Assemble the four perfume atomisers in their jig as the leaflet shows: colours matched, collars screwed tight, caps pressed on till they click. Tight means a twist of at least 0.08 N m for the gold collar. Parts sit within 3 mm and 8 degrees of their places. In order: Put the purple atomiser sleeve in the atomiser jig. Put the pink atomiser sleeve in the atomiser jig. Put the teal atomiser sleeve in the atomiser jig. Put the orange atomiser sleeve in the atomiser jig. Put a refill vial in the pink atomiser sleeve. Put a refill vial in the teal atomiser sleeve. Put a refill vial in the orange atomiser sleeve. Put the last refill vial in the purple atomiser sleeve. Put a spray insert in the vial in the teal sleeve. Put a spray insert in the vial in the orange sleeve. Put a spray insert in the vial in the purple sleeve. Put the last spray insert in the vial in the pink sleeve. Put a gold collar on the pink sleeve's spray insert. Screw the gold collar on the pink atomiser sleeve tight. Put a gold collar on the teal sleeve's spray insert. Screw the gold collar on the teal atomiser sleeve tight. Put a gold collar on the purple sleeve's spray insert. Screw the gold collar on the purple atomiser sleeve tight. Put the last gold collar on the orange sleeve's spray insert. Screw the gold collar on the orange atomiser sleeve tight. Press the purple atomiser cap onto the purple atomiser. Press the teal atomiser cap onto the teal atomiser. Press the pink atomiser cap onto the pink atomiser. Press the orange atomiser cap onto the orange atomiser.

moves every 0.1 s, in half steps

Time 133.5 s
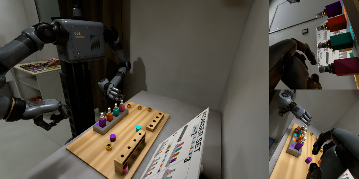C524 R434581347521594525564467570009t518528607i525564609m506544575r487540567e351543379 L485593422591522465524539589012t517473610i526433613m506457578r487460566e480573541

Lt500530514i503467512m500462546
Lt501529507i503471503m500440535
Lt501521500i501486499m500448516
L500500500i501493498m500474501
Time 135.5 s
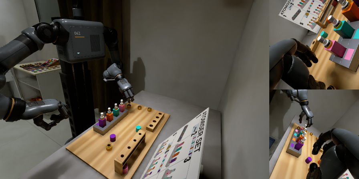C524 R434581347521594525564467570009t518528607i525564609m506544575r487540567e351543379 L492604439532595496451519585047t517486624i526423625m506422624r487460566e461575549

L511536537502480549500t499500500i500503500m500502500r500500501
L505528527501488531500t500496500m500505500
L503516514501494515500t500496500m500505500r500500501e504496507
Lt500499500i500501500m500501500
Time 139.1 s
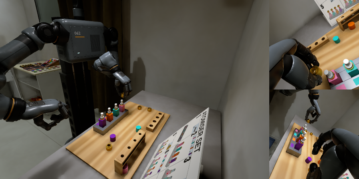C524 R434581347521594525564467570009t518528607i525564609m506544575r487540567e351543379 L484588425500600500408500540018t517470623i525436624m506435624r486458556e460580515

L491510484500488500500
L497512495
hold
hold
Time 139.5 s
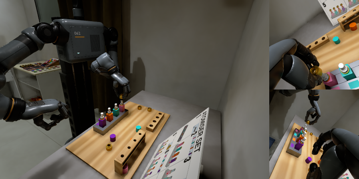C524 R434581347521594525564467570009t518528607i525564609m506544575r487540567e351543379 L483589423500600501406500535018t517470623i525436624m506435624r486458556e459580512

hold
L499516498499500498500
L499532498
L500538500497500499500
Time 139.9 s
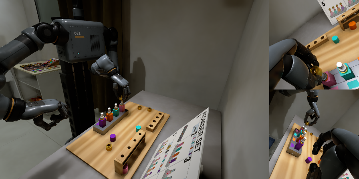C524 R434581347521594525564467570009t518528607i525564609m506544575r487540567e351543379 L483593423501600500406501535018t517470623i525436624m506435624r486458556e459581514

L500534500
L500522500
hold
hold
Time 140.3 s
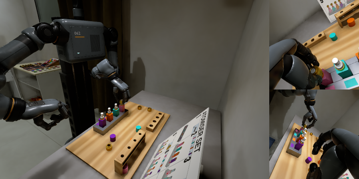C524 R434581347521594525564467570009t518528607i525564609m506544575r487540567e351543379 L483598423501600499406501535018t517470623i525436624m506435624r486458556e459581516

hold
hold
L501512502t503479493i499512497m500510496
L501524502t503482495i499510498m500509497
L500518500t502485495i499509497m500507497
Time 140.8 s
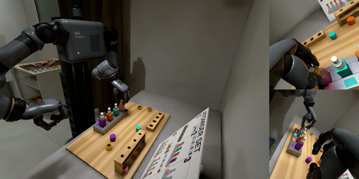C524 R434581347521594525564467570009t518528607i525564609m506544575r487540567e351543379 L483600423501600499406501535019t517471623i525435625m506435624r486458556e458581517

L499506498500506500500t502487496i499508497
L500504500500544500500t502488497m500506498e550494537
L500504500502584499500t501488497i499507498m500505498
L499504503501602502500t501489498i500506499e590476574
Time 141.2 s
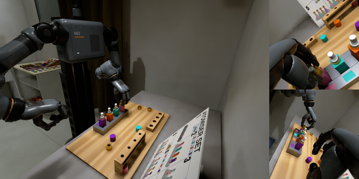C524 R434582347521594525564467570009t518528607i525564609m506544575r487540567e351543379 L483601423502600499422502563019t517472623i525436624m506436624r486458556e467580524

L500504504501604502500m500504499
L499504503500604500500
L498504501499606503500t501490498
L499502503499606503500
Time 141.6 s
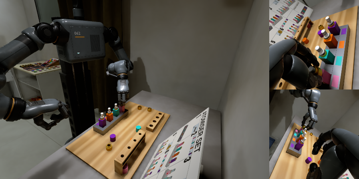C524 R434581347521594525564467570009t518528607i525564609m506544575r487540567e351543379 L482601423500600499480501598020t517471624i525435625m506435624r486458556e489570535

L501502502499604503500
L503504501501606502500
L503504501501606502500e573436446
L501502502502604504500i500505499
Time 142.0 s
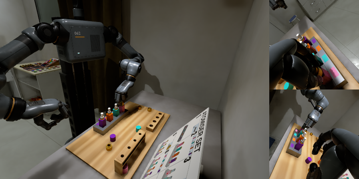C524 R434581347521594525564467570009t518528607i525564609m506544575r487540567e351543379 L483601424499600500564501577020t517472624i525436625m506436624r486458556e509554529

L499502503502604504500
L501502502501606502500
L500502500501606502500
L500502500501608502500
